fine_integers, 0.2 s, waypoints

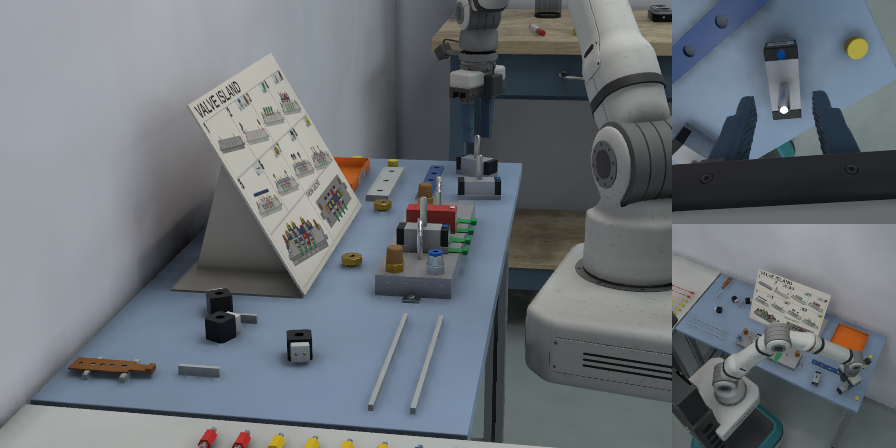R 429 -432 81, -1 0 -100, -32 -95 0, 44. Camera -178 1516 566, 40 -86 -31, -91 -41 -2
42945,-43242,8107,-30968,5131,121,4433

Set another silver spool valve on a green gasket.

42940,-43255,2907,-30984,5128,-31,4433
